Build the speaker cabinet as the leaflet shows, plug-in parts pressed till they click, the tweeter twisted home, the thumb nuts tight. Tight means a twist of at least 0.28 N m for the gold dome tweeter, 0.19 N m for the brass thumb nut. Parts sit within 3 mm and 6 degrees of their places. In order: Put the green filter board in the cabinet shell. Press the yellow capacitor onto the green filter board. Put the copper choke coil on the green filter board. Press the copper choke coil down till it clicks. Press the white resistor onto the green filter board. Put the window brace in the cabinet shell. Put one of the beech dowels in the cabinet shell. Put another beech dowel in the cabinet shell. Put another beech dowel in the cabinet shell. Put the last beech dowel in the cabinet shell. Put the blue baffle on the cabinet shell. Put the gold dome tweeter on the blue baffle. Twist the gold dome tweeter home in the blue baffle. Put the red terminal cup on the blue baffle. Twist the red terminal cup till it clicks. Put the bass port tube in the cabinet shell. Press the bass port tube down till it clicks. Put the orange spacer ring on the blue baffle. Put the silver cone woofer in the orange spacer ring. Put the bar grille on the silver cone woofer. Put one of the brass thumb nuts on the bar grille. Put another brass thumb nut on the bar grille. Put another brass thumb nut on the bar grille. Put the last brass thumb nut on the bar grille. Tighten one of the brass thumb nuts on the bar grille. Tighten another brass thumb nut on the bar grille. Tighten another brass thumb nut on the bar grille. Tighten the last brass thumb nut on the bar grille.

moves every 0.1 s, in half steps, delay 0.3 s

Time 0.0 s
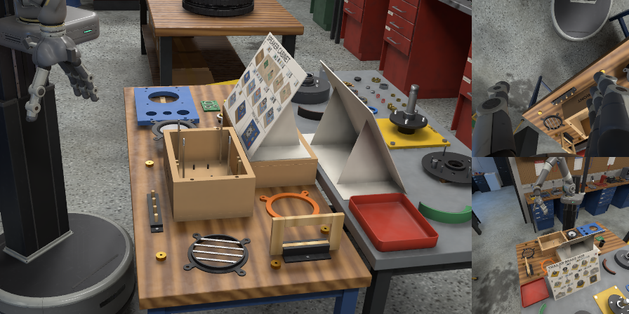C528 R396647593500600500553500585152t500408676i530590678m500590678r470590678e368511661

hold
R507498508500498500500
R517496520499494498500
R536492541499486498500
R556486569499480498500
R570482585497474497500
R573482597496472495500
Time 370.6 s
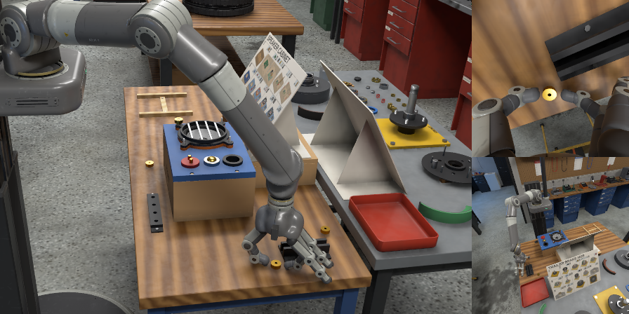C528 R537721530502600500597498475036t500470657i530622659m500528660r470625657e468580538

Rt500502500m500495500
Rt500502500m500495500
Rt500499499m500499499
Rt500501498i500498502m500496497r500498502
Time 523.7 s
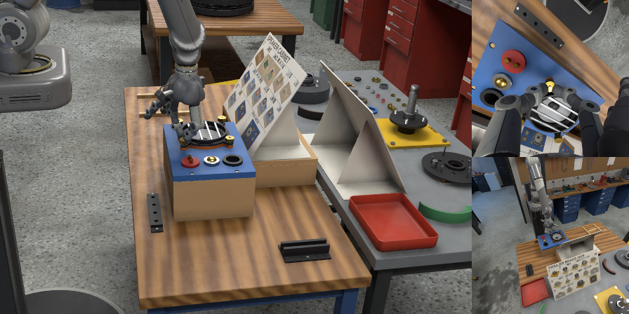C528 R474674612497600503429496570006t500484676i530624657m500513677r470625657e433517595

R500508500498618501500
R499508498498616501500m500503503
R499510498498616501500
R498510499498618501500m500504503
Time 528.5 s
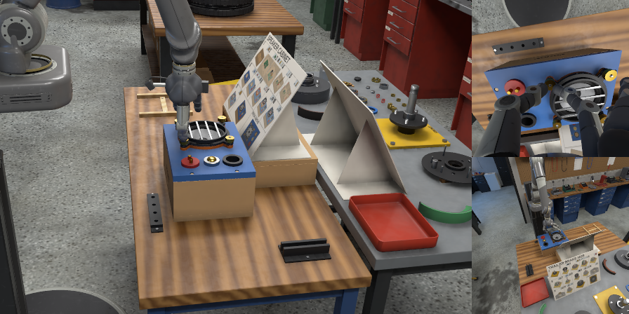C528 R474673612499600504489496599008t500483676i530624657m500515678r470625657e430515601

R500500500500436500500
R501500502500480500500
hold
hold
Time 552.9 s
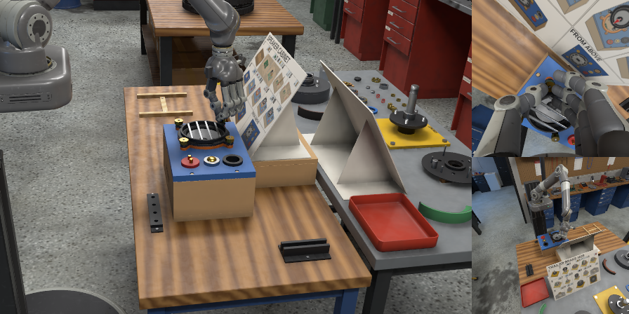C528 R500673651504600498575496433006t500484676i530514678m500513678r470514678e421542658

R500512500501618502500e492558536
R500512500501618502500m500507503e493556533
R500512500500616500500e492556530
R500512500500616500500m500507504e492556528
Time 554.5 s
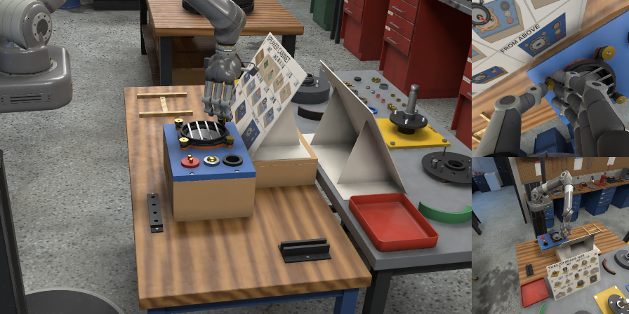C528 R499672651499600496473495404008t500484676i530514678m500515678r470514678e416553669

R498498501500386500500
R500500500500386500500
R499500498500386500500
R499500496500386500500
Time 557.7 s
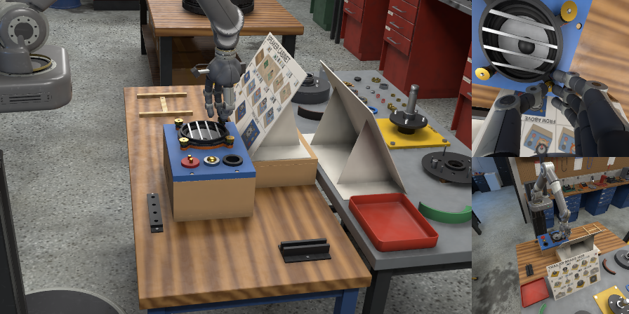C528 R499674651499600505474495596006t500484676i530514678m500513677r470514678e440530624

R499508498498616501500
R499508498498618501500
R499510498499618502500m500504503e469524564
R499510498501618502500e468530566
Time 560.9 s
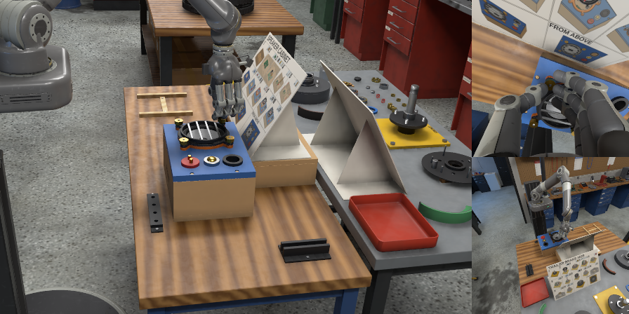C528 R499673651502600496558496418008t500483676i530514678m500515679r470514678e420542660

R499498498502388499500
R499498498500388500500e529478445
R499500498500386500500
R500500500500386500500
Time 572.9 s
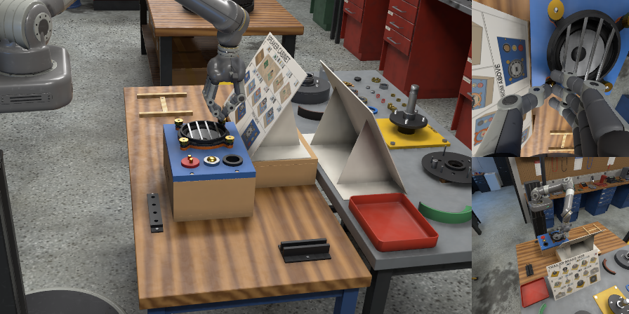C528 R499672651496600499402495479000t500491673i530509676m500512677r470509676e414568676

hold
R500494500r500501500
R500490500
R500492500
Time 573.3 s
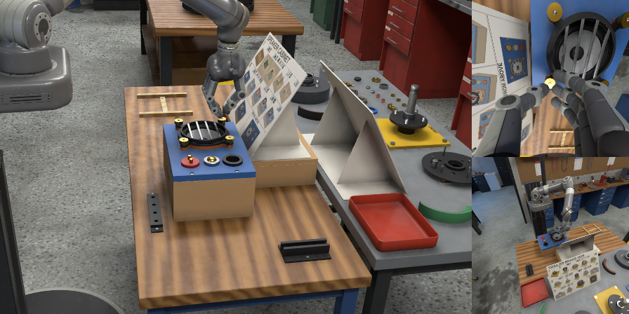C528 R499670651495600499402495479005t500485675i530513678m500514678r470513678e413566676

hold
hold
Rt500499500i500501500r500501501
Rt500488505i500516505m500511504r500516505
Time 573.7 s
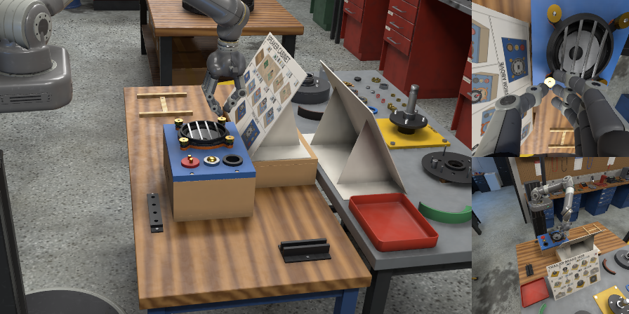C528 R499668651496600499402495479006t500484676i530514678m500514678r470514678e413565676

Rt500464508i500550506m500535507r500550507
Rt500442505i500579497m500560504r500578497
Rt500435497i500586481m500564497r500586480
Rt500452493i500558479m500546493r500559478
Rt500471492i500529484
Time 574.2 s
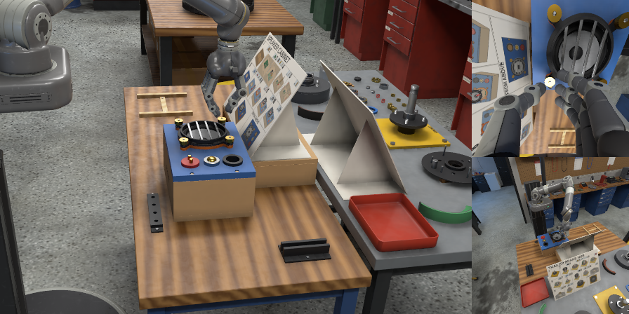C528 R499668651495600499402495479028t500474680i530530683m500525682r470530683e413565676

Ri500516489r500516489
Ri500512491r500511491
R500498500t500501499i500509493m500496499r500508493
R499484498t500510499m500488499
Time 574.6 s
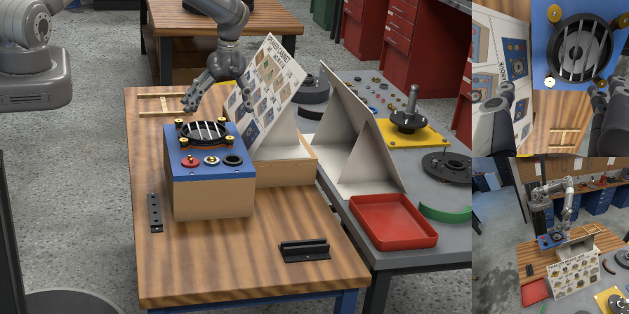C528 R499668651495600499402495479147t500416679i530610668m500586680r470611668e413565676

R499466498500496500500t500511499
R499442496500478500500t500510499m500490499
R500428494500458500500t500508500m500489500
R498444486500430500500t500507500m500488500
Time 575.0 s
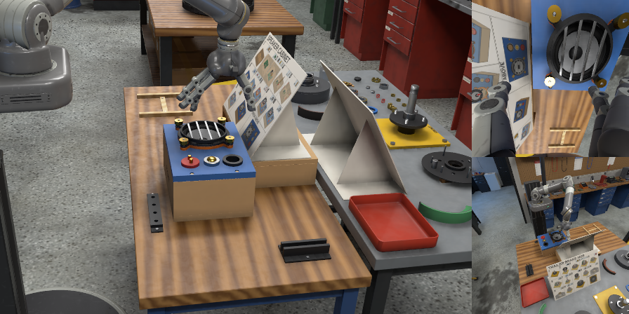C528 R499668651495600499402495479152t500410676i530624658m500587679r470623658e413565676

R499472482498406501500t500507500m500488500
R499490484498396501500t500507500m500488500
R500496485498392501500t500507500m500488500e505450463
R497500484500392500500t500508500m500488500e505452461
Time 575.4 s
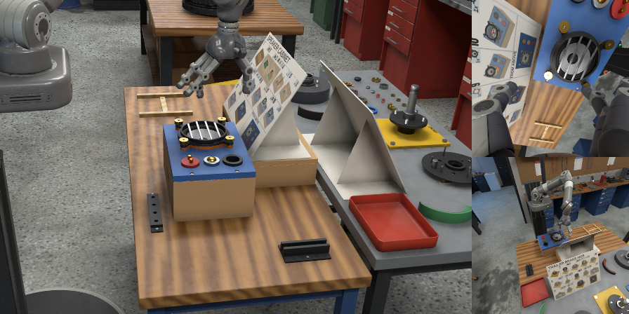C528 R499654649496600498415496448123t500424676i530625657m500570678r470624657e411552671

R498500486500392500500t500508499m500488500
R498498488499392498500t500509499m500488500
R497500490498392499500t500509500m500488500
R497500490498392501500t500510500m500488500
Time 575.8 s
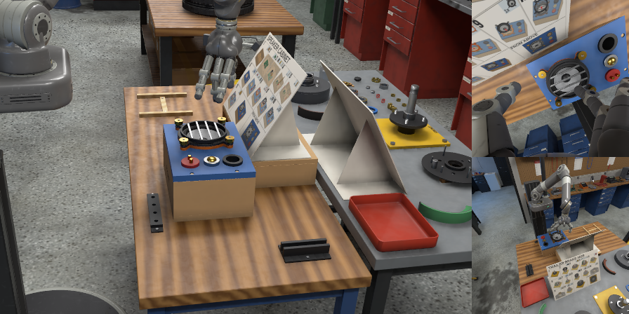C528 R499653646499600495471495405104t500430676i530625657m500558678r470624657e412540662

R498500492500392500500t500510500m500488500
R500498494499392498500t500510500m500488500
R499498496499392498500t500510500m500488500e513468448
R498500499500392500500t500512500m500495500
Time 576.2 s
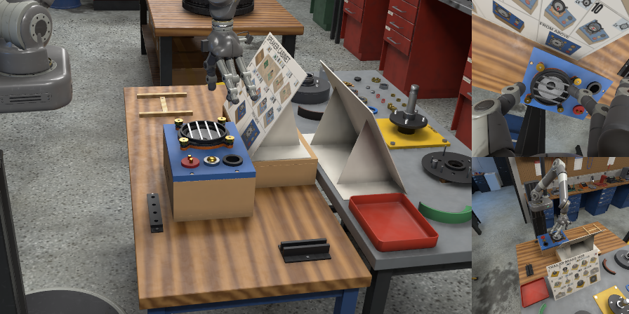C528 R499653643503600495561494421078t500441676i530625657m500542678r470624657e414529650

R500500500500392500500t500512500m500495500
R501500498500394500500t500512500m500497500
R500502500502396499500t500512500
R499504504502398499500t500512500
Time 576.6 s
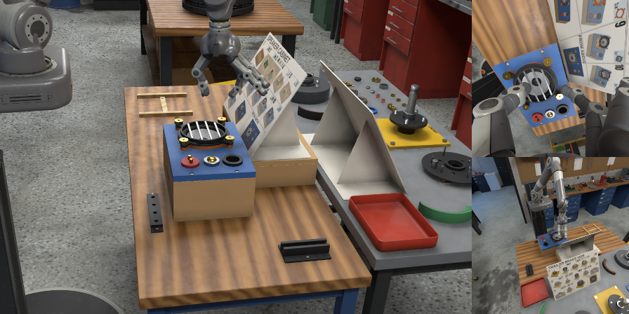C528 R498653643507600499600493493054t500452676i530625657m500529678r470624657e418521638

R502504506500396500500t500504499m500492498r500499501e522498464
R502506508500396500500t500502500m500499500r500501500
R500510508502396499500t500505499m500494499r500500501
R501510510502396499500t500500501m500503501
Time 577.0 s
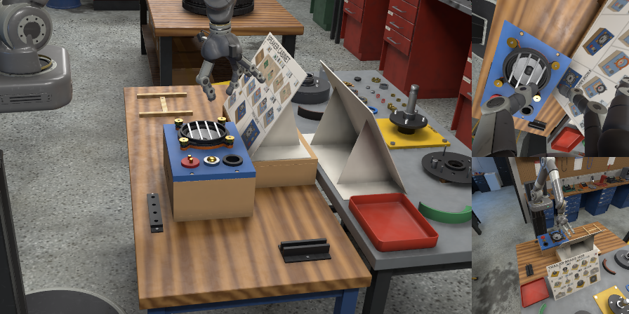C528 R498654643505600505573493568038t500466676i530625657m500526678r470624657e423518626

R502510512502394499500t500504499m500496499
R502512514500392500500t500502500m500504501r500501499e530514482
R503512516500392500500r500501499e530518489
R501520518501396502500e534522490
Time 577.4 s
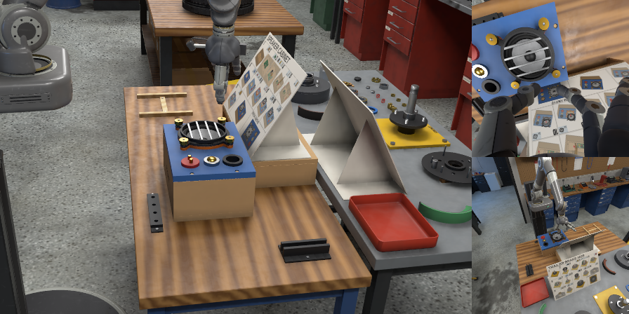C528 R499655645501600507511493599030t500469676i530625657m500522677r470625657e429519619

R501530518501402502500e538528493
R502548514502422499500e538532501
R501566510502450499500e540538507
R500558506500474500500
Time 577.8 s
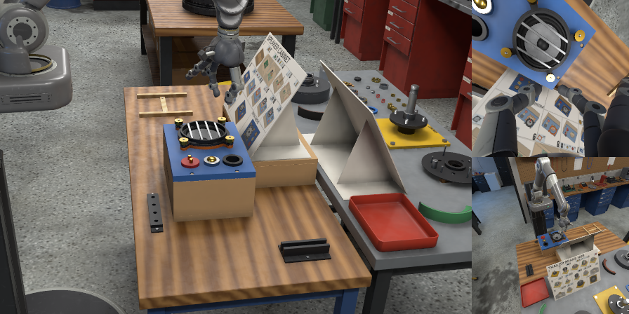C528 R499658648495600506434492575030t500471675i530625657m500525678r470625657e436523615

R501540502
R500524500
R498520499
R500520500
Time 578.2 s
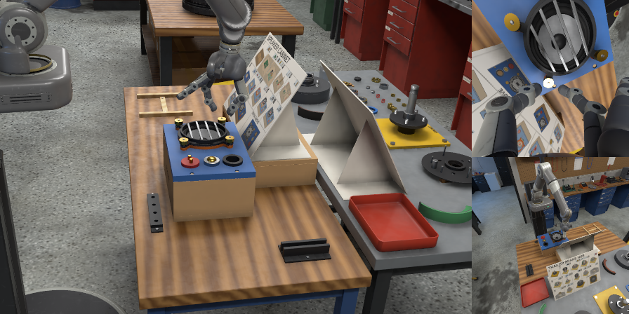C528 R499671651491600502405491531031t500471675i530625657m500526678r470625657e444531616

R500518500
R500512500
hold
hold
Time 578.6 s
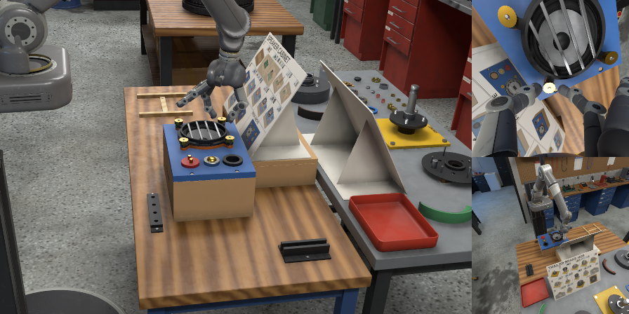C528 R499676651492600502405491531031t500471675i530625657m500526678r470625657e447534617

Rt500501500m500498500
Rt500504500m500495500
hold
Rt500504501m500495500
Rt500504501m500495500
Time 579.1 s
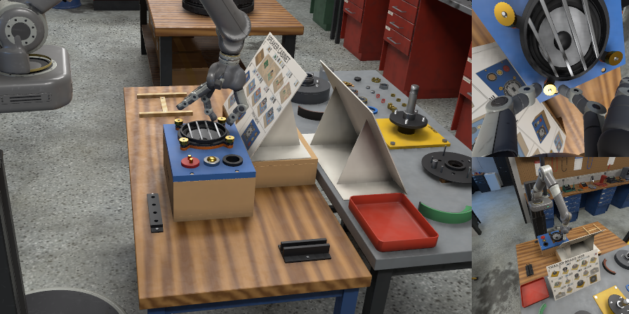C528 R499678651492600502405491531031t500472675i530625657m500525678r470625657e448534617

Rt500501500m500497499
Rt500515494i500498502m500476490r500496504
Rt500528486i500494505m500458476r500493506
Rt500535481i500491508m500449466r500493506
R500500500500514500500i500492507m500450467r500492506
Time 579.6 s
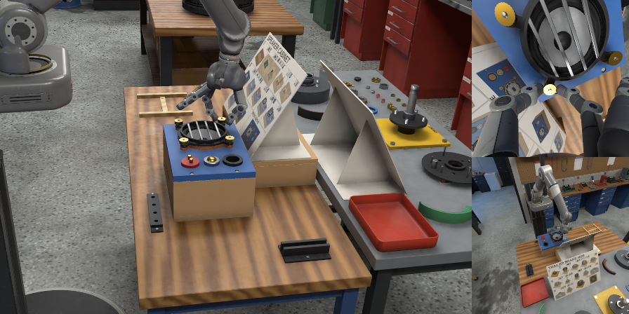C528 R499678651492600503405491531022t500475676i530625657m500521679r470625657e447534617

R500498500500536500500t500534482i500492506m500449467r500492506
R500498500500548500500i500492506r500492506
R500498500500548500500i500494504r500492505
R500498500500534500500t500533483i500498501r500492505
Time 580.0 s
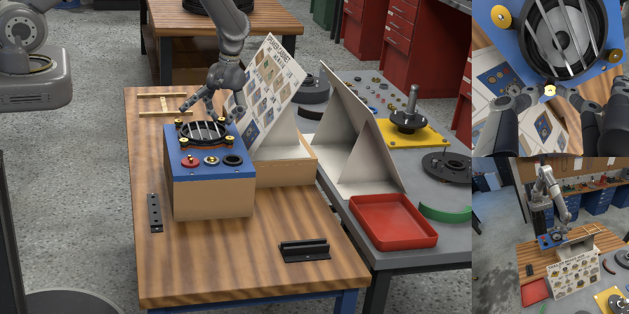C528 R499678651492600503407491535017t500478675i530617663m500519677r470618663e447534618

Rr500492505
Ri500502499r500492505
hold
hold
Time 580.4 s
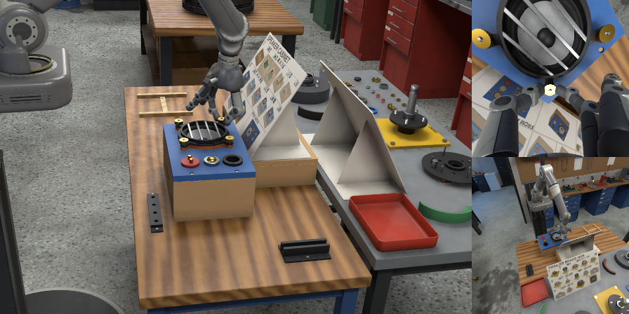C528 R499678651493600505423491564017t500478674i530605672m500518677r470607670e446534619

hold
hold
R500496500
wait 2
R500496500500516500500
R500496500500532500500
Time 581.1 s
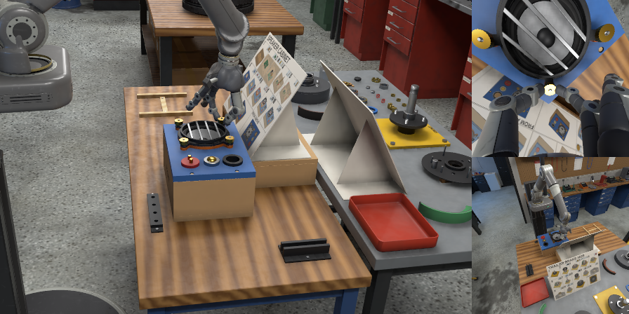C528 R499678651493600505423491563017t500478674i530607671m500518677r470600675e446534619

R500496500500538500500
R500496500500534500500
R500496500500522500500
hold
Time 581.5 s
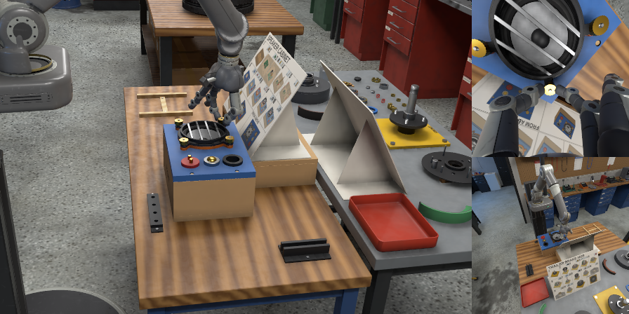C528 R499678651494600506434491574017t500478674i530607671m500518677r470600675e445533620

hold
hold
hold
hold
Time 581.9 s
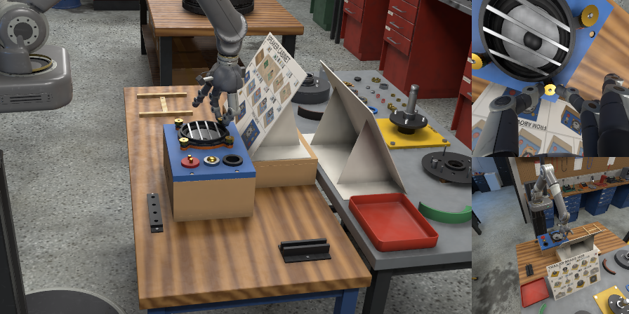C528 R499678651495600507444491582017t500478674i530607671m500518677r470600675e445533621

hold
hold
R500496500499516498500
R500496500499530498500e488494514
R500496500500522500500
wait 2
R500494500t500518493i500501500m500471487
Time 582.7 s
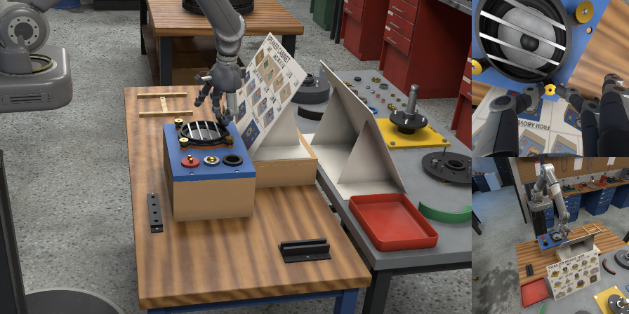C528 R499678651496600507453492588017t500478674i530607671m500518677r470600675e444532622

Rt500499500m500499500
R500494500t500498500m500501500
R500496500500496500500t500497500m500502500
R500498500500472500500t500497499i500499501m500503499
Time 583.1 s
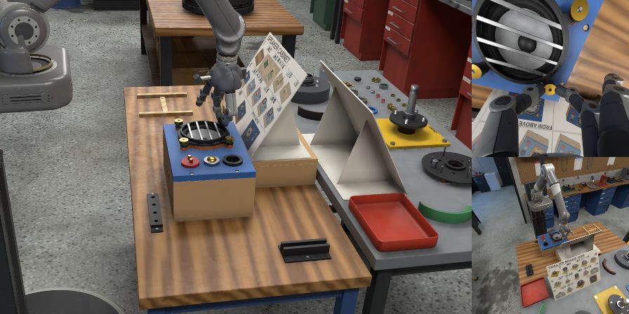C528 R499678651496600507455492589017t500478675i530607671m500518678r470600675e443532623

R498502499500446500500i500500501
R498502499500434500500i500499501
R499502498500430500500t500500501i500507495m500503500r500510494e513508488
R500500500500430500500t500499501i500512491m500503500r500514491
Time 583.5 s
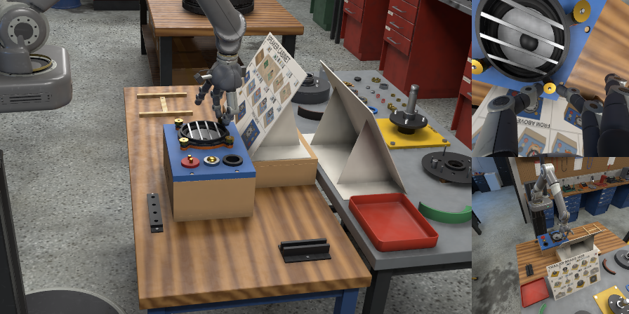C528 R499677651496600507447492584023t500474675i530607671m500521678r470600675e444532622

R500500500500436500500i500509493r500515490
R500500500500462500500t500499501r500513490
Ri500505496r500512490
R500500500500500500500i500507495r500509493
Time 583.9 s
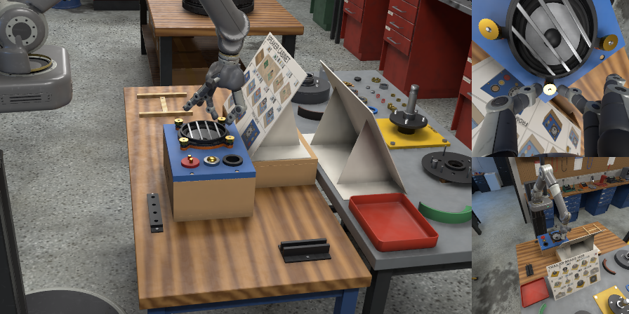C528 R499677651493600504412492546028t500473675i530611668m500524678r470607671e447534618

Ri500506495r500506495
Rt500504500i500510491m500497500
R500500500t500505500m500496500
Rt500505500r500502498
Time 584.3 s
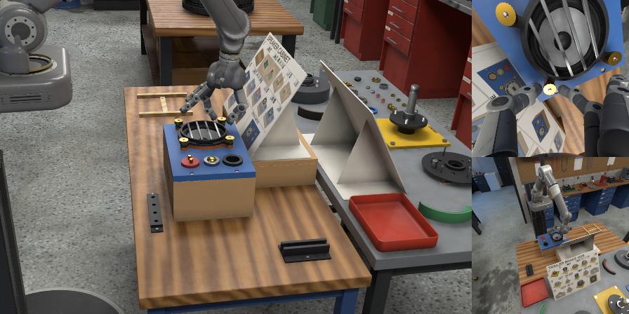C528 R499677651492600503405491530030t500472676i530615665m500525678r470622659e447534617

Rt500505500m500496500
Rt500499500m500496501
Rt500501500m500501501
Rt500514495i500497503m500481492r500502498
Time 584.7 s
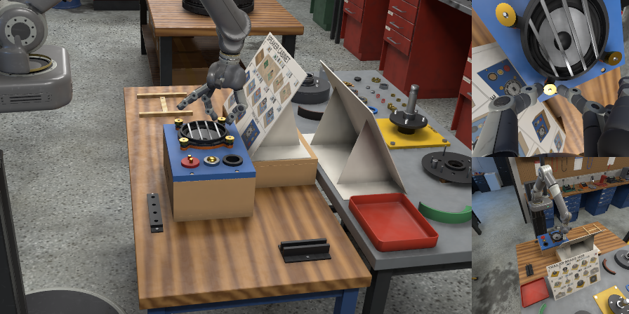C528 R499677651492600503405491531025t500475676i530623658m500523678r470621661e447534617

Rt500528487i500494505m500462479r500498501
R500500500500504500500t500537480i500493506m500450467r500494505
R500500500500520500500i500492506m500452469r500493505
R498498501500540500500i500492506m500451469r500494504
R498498501500548500500t500535482i500492506r500496503
